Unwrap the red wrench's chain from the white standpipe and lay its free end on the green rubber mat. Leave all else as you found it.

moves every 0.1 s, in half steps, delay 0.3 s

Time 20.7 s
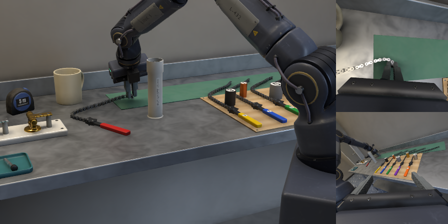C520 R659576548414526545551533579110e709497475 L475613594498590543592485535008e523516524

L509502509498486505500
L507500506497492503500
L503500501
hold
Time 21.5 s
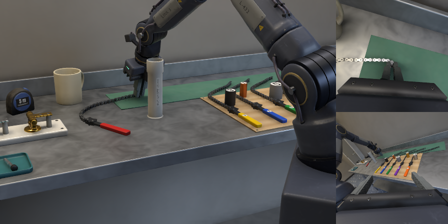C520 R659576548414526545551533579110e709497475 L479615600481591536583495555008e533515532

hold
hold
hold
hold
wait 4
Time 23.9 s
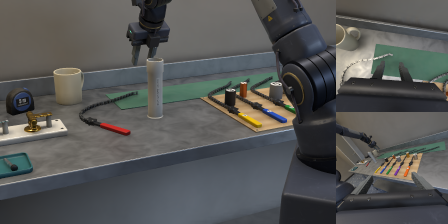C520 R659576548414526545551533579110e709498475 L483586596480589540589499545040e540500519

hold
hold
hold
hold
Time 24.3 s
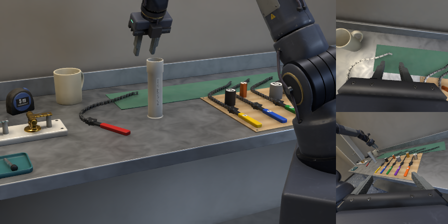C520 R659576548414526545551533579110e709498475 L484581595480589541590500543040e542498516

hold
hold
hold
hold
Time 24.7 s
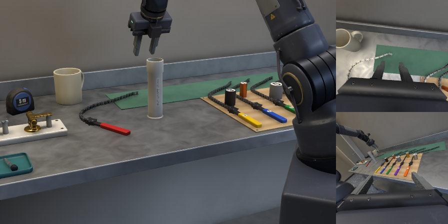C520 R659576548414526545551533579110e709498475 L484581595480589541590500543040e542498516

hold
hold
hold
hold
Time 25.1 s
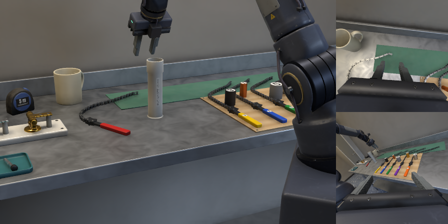C520 R659576548414526545551533579110e709498475 L484581595480589541590500543040e542498516

done
